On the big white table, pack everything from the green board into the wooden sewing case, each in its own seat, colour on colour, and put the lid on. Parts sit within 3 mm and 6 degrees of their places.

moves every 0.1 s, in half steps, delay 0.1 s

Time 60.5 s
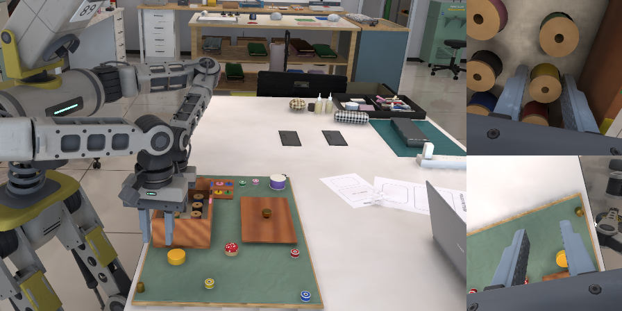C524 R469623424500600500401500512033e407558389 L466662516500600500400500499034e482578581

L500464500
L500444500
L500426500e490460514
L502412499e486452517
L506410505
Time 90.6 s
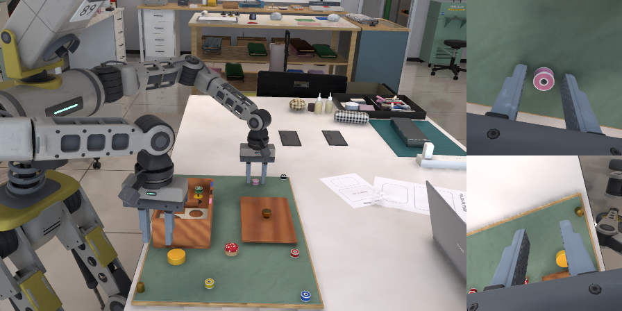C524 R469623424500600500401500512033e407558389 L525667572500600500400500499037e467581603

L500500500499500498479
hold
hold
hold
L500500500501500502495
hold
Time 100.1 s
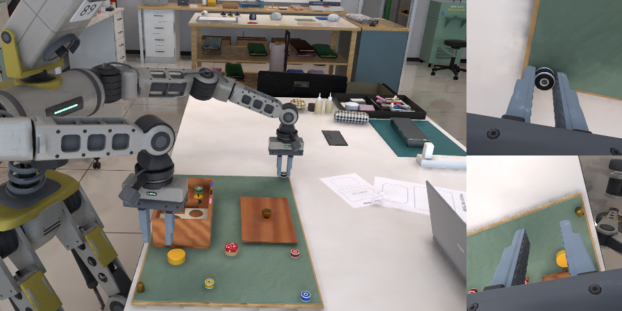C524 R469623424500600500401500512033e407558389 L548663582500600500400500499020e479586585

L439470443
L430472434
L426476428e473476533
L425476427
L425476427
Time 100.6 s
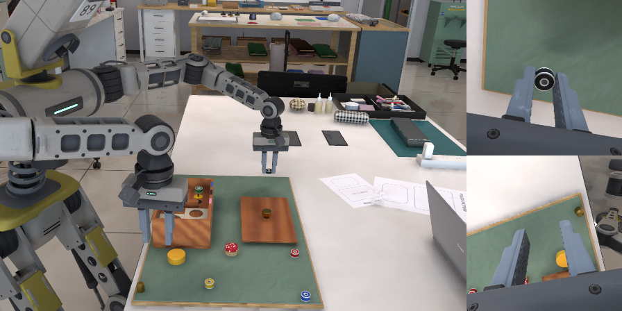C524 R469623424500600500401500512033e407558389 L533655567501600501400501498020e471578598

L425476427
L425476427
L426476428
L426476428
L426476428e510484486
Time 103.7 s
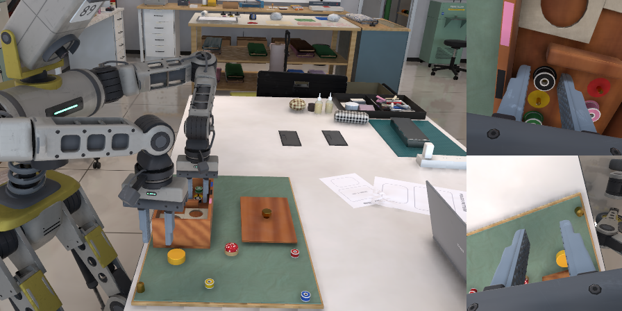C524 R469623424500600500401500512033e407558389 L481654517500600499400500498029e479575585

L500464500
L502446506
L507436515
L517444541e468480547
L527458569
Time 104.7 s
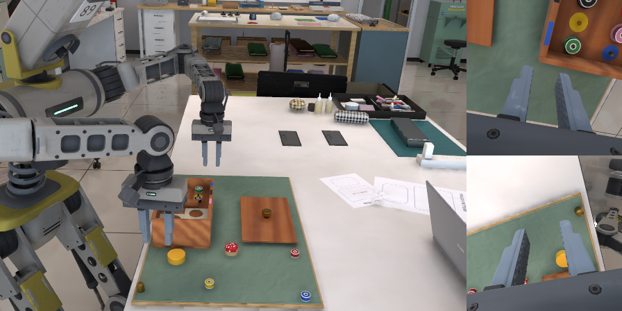C524 R469624425500600500401500512033e407558389 L490635540500600499400500498025e463574606

R477556528500508500500 L538482591
R472566532500508500500 L538480589
R469570537500508500500 L538480589
R467572537500508500500 L538480589
R469570537500508500500e516522504 L536480590
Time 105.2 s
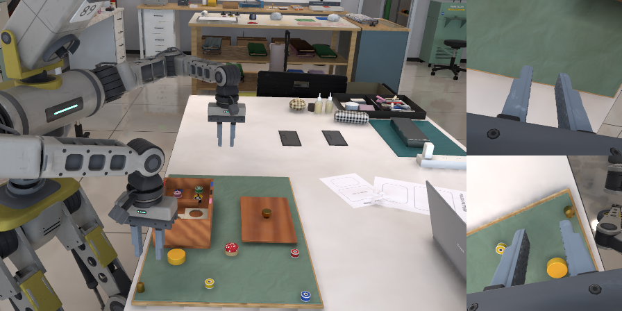C524 R462639432500600500402500518033e409563389 L500629564500600499400500498025e450579616

R474560531502506499500e517518507 L536482590
R478546525502504499500 L537482587
R484532517500504500500 L532484576
R491520511 L526486563
R495510506 L520490546
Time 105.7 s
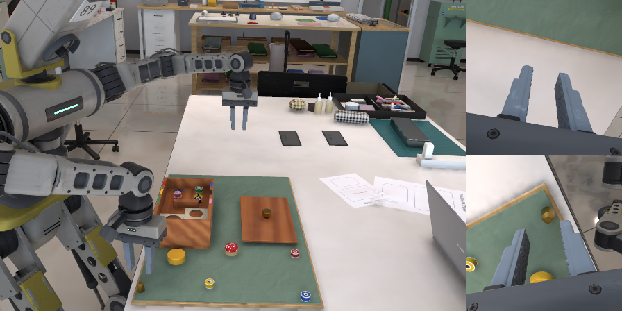C524 R456653440500600500403500524033e413569390 L510624587500600499400500498025e445581618

L513494529
L507496515
hold
hold
hold
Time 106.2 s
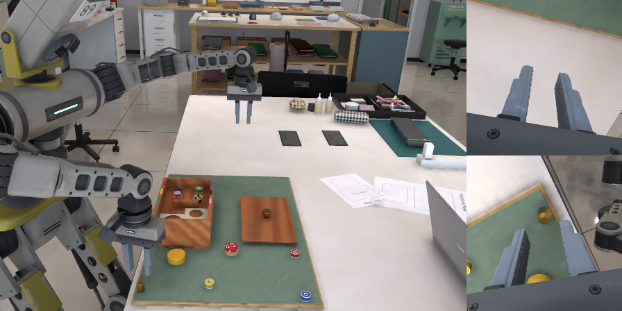C524 R455655441500600500403500524033e413569390 L513623595500600500400500498025e446581618

R499518498
R499536498500502500500
R499546498
R500544500
R500534500
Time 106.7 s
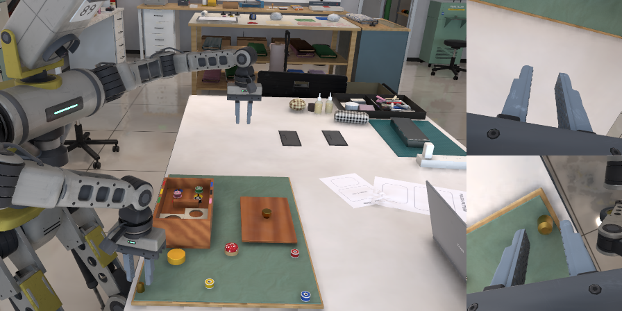C524 R455662440500600500403500525033e415573391 L513623595500600500400500498025e446581618

R500520500
R500510500
hold
hold
R500498500500500500480
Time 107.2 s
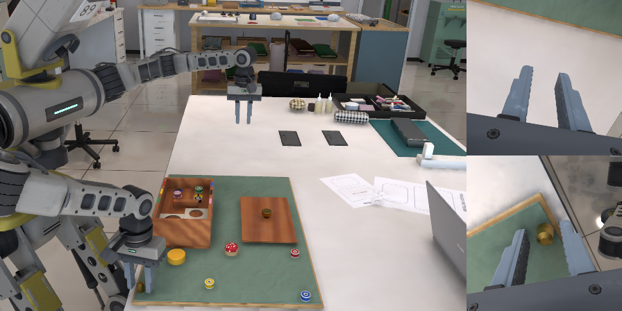C524 R455666440500600500403500525033e416576391 L513623595500600500400500498025e446581618

hold
hold
R500500500
hold
R500500500500500500493
R500500500500500500504
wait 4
R501484504
R505466509
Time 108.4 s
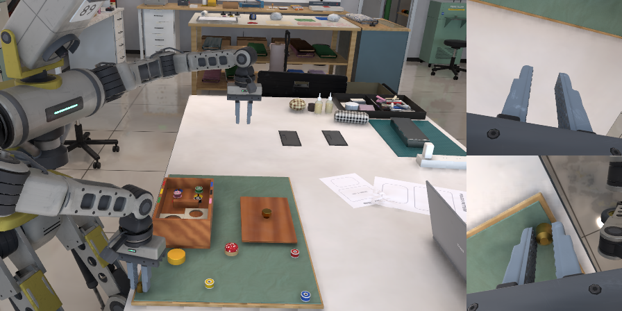C524 R455666440500600500403500525018e416576391 L513623595500600500400500498025e446581618

R514456525
R521454542
R533456561e543476544
R539458574e550478554
R541460580e549484558
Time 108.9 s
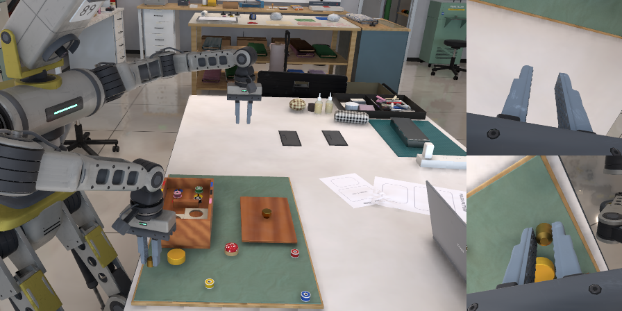C524 R461654451500600500403500525018e421570396 L513623595500600500400500498025e446581618

R541460580e546488561
R541460580e543488564
R541462580e539490566
R541470580e538498570
R540478578e534502571
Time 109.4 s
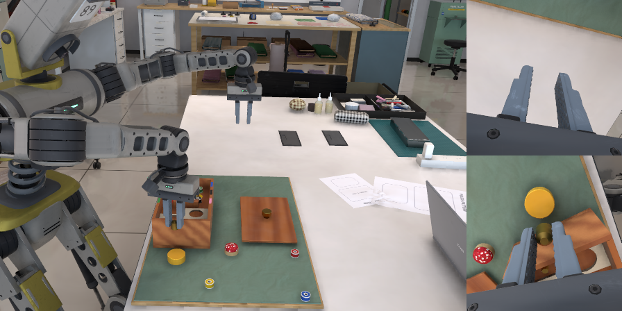C524 R472644473500600500403500525018e433567413 L513623595500600500400500498025e446581618

R535490567e529506567
R528500552e520508552
R520502538
R512502526
hold
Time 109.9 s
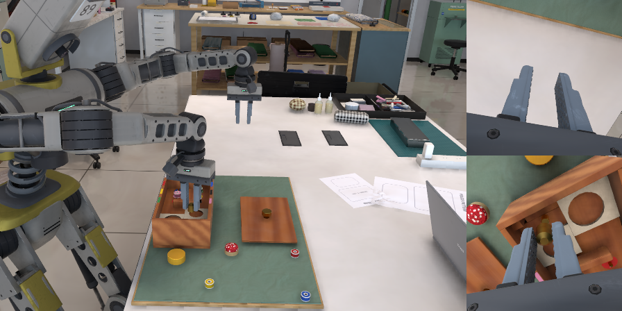C524 R480642487500600500403500525018e440568429 L513623595500600500400500498025e446581618

R502500501
R502500499
hold
R500504500
R498518499
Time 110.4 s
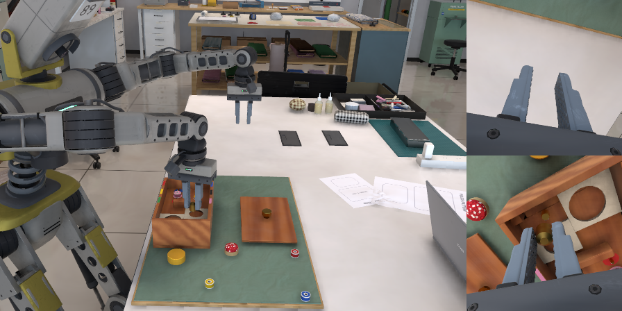C524 R480642488500600500403500525018e440569431 L513623595500600500400500498025e446581618

R497536497
R498544499
R500542500
R500528500
R500516500
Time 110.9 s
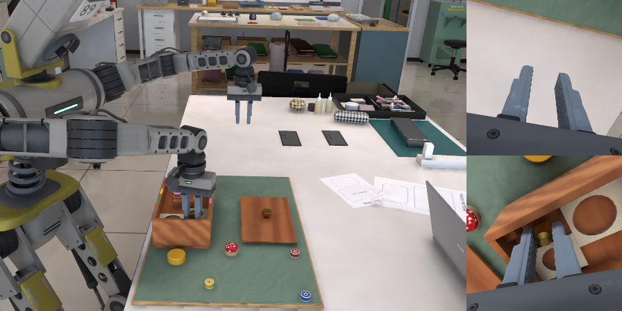C524 R480651488500600500403500525018e441573431 L513623595500600500400500498025e446581618

R500508500
hold
hold
hold
R499498498500498500510
R499500498500500500504
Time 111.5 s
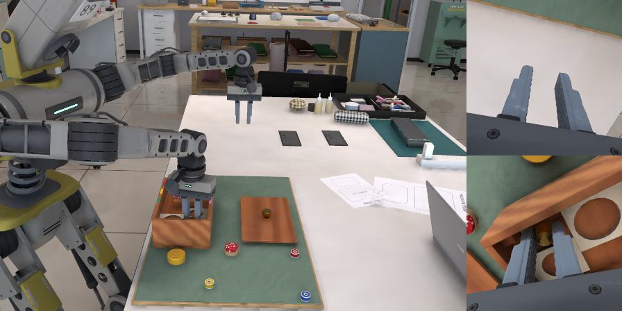C524 R480653488500600500403500525018e441575432 L513623595500600500400500498025e446581618

R500500500500500500500
hold
R500490500
R500474500
R500458500
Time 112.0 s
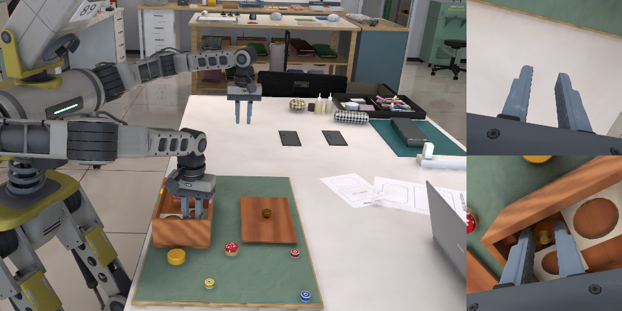C524 R480651488500600500403500524022e441574431 L513623595500600500400500498025e446581618

R500444500
R500444500
R500454500
R500472500
hold
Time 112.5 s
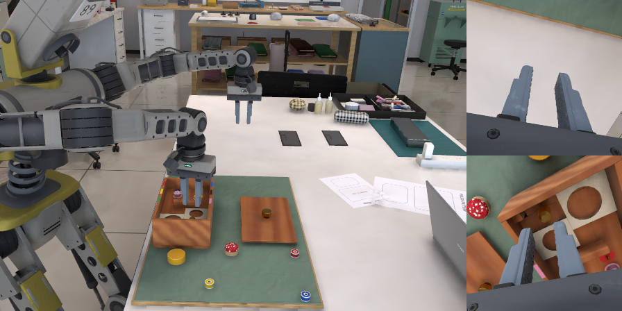C524 R480639488500600500403500524022e440567430 L513623595500600500400500498025e446581618

hold
hold
B500500503
B500500511
B500500522
R501500502 L499500502 B500500534
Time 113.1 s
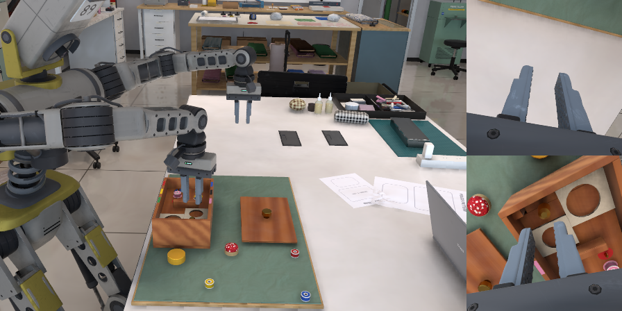C524 R480638489500600500403500523022e441567431 L512623596500600500400500497025e444581619

B500500545
L499500502 B500500554
R498500502 B500500562
L498500500 B500500569
B500500574
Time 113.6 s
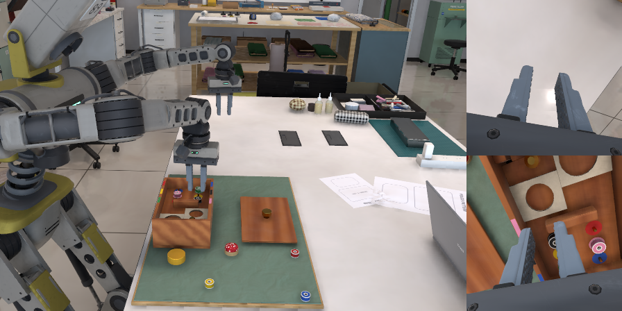C524 R481638507500600500400500506022e453567443 L493623618500600500402500480025e423581629

B500500577
B500500578
B500500578
B500500576
B500500571
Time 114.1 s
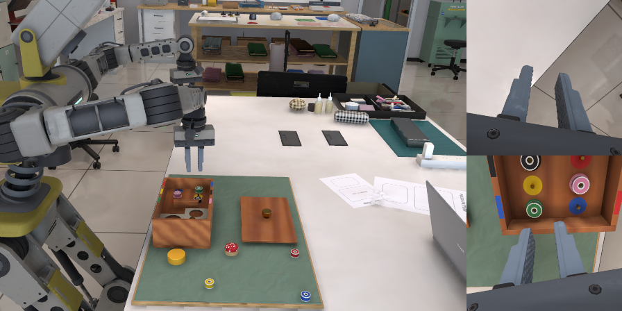C524 R476638536500600500403500477022e467567466 L456623646500600500412500453025e386581636

B500500565
L500500500 B500500557
B500500549
B500500539
L503500499 B500500527
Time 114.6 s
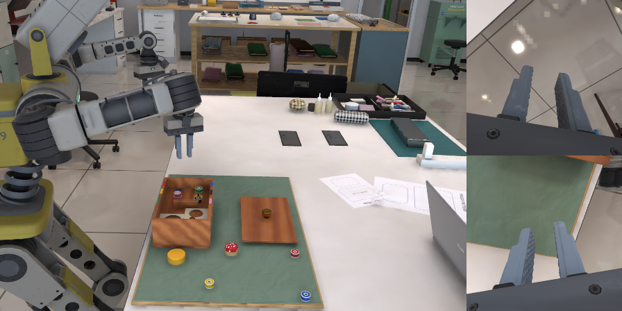C524 R466638557500600500411500455022e474567488 L421623660500600500425500434025e355581634

B500500515
R504500497 L504500500
L503500499
hold
hold
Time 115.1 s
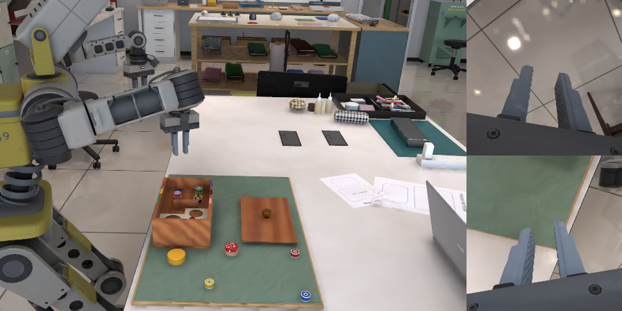C524 R464638562500600500413500450022e475567492 L414623662500600500429500430025e349581632

hold
R508500484500502500530
R518502464500506500500
R528502445500510500500
R535504430500512500500
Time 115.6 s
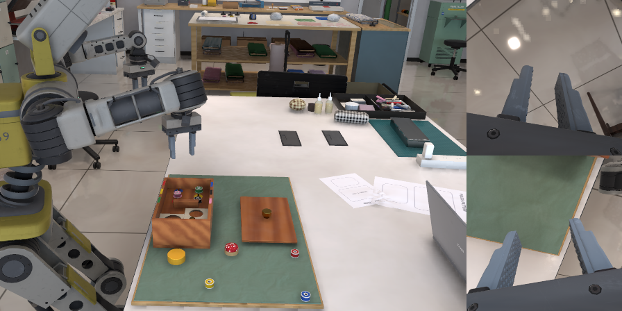C524 R466638557500600500412500453052e477566489 L414623662500600500429500430025e349581632

R540504417500514500500
R544504408500516500500
R546504405500516500500
R548506405497516501500
R546506405497516501500e503494410
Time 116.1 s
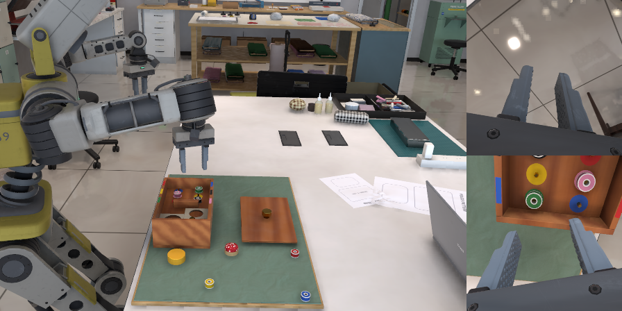C524 R478639533500600501406501466052e483565466 L414623662500600500429500430025e349581632

R546504405500516500500e497496409
R547504403500516500500e492500406
R549504404500516500500e486504412
R548504405500516500500
R546506405497516501500
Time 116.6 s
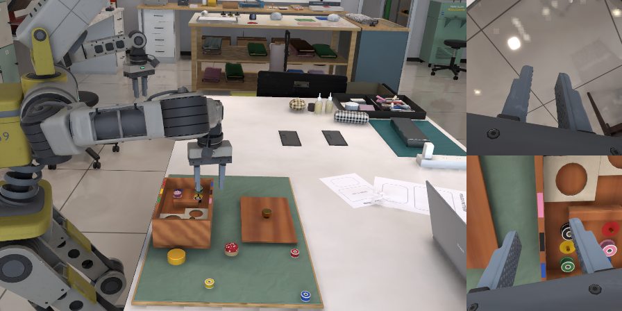C524 R491640507500600501402500480052e482565441 L414623662500600500429500430025e349581632

R546504405497516501500
R547506407498516499500
R543520414500516500500
R536536429500512500500
R524550449498508499500e489518477
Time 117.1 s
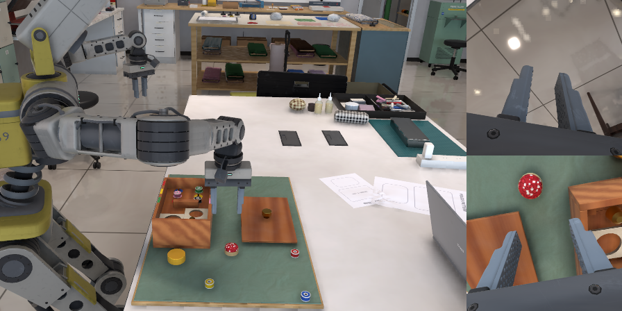C524 R503644483500600501400500495052e475569421 L414623662500600500429500430025e349581632

R513552471498506499500e497514492
R508542484e501514498
R505528491e502510501
R503514495
hold
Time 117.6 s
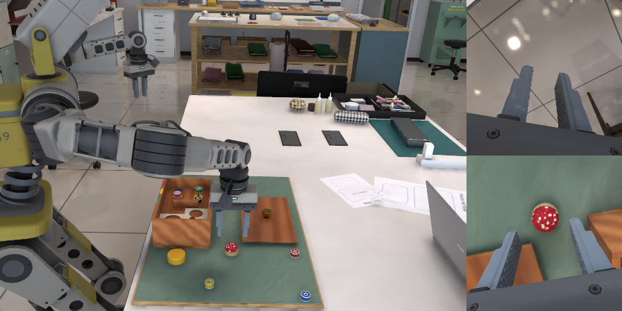C524 R506655477500600500400500498052e474573418 L414623662500600500429500430025e349581632

hold
hold
R500518504
R498536508
R497544505502502501500
R499542502
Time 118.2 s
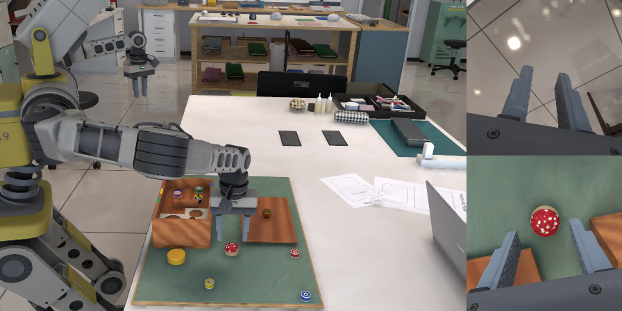C524 R506659477500600500400500498052e475574419 L414623662500600500429500430025e349581632

R500534500
R500522500
R500510500
hold
hold
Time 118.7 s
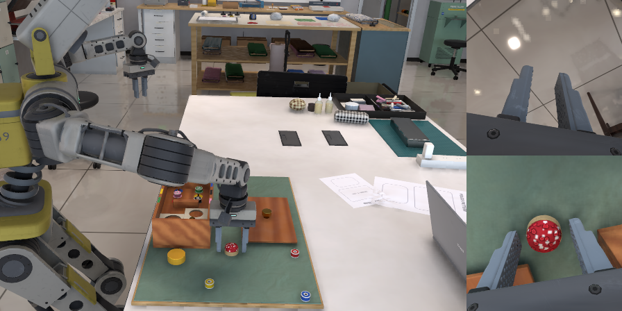C524 R505666478500600500400500499052e476578421 L414623662500600500429500430025e349581632

R500500500500500500480
hold
hold
R500500500500500500494
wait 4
R500482500
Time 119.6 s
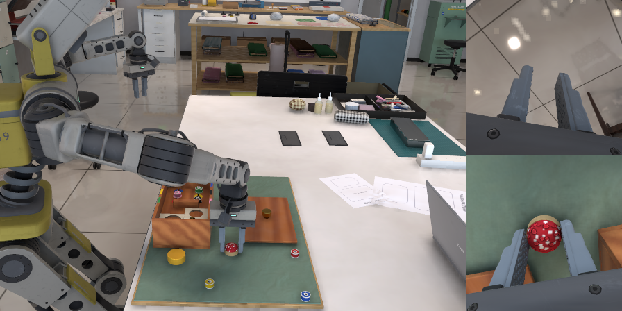C524 R505666478500600500400500499035e476578421 L414623662500600500429500430025e349581632

R499464502
R495446506
R488434510e494468495
R484420514
R476418521
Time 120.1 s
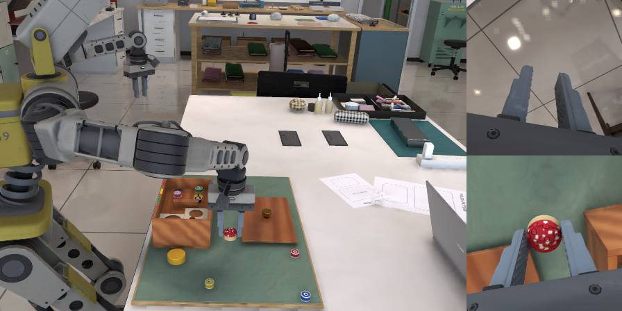C524 R504653479500600501400500499035e474573419 L414623662500600500429500430025e349581632

R460436536
R446460549
R437484558
R434500559
R443506550e517488538
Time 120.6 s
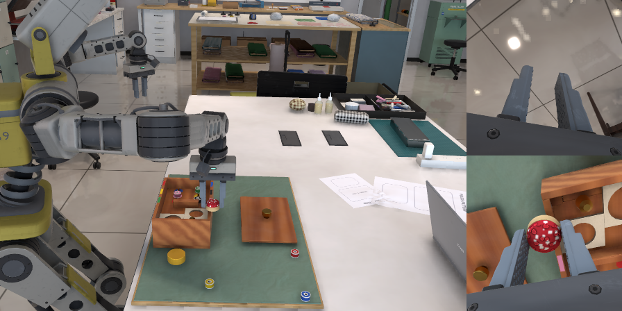C524 R491641491500600500400500499035e475567422 L414623662500600500429500430025e349580632

R455504540
R468502528
R479502519500500500500
R491502509
hold
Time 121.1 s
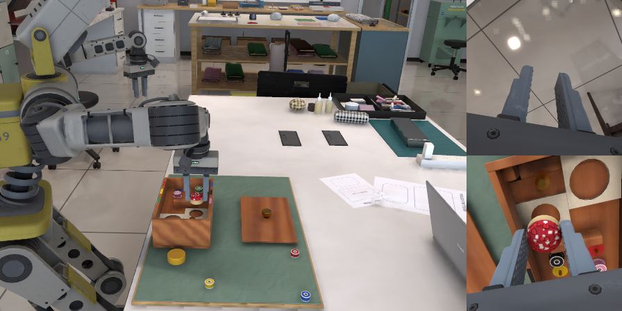C524 R481642499500600500400500499035e478565430 L414623662500600500429500430025e349581632

hold
hold
R500518500
R501538503
R501544503
R499540502
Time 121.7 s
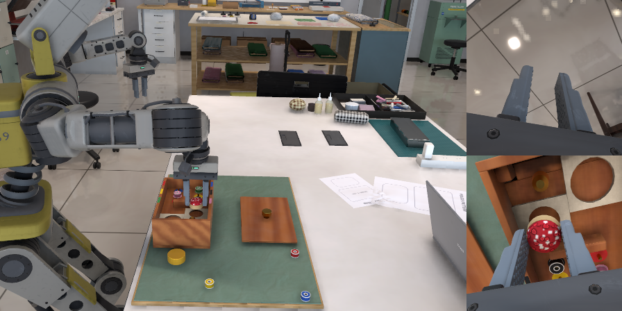C524 R481647500500600500400500499035e479567431 L414623662500600500429500430025e349581632

R499528502
R500518500
hold
hold
hold
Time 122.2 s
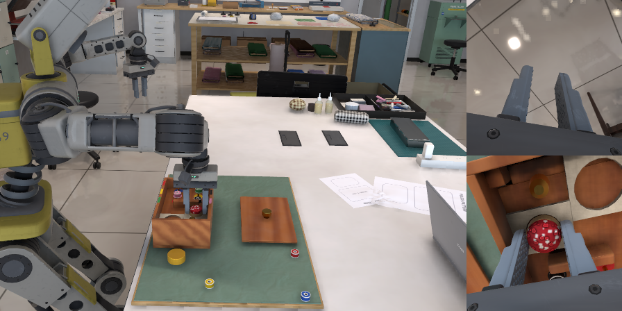C524 R481653500500600500400500499035e480570433 L414623662500600500429500430025e349581632

hold
R500500500500500500510
R500500500500500500505
hold
hold
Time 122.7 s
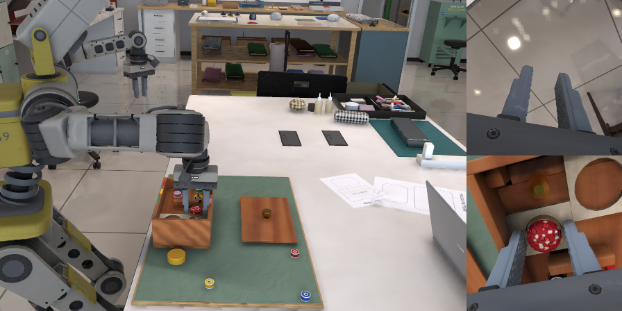C524 R481653500500600500400500499040e480570433 L414623662500600500429500430025e349581632

R500498500
R500482500
R500462500
R498442495
R497434485500504500500e483466476
R486452453500516500500
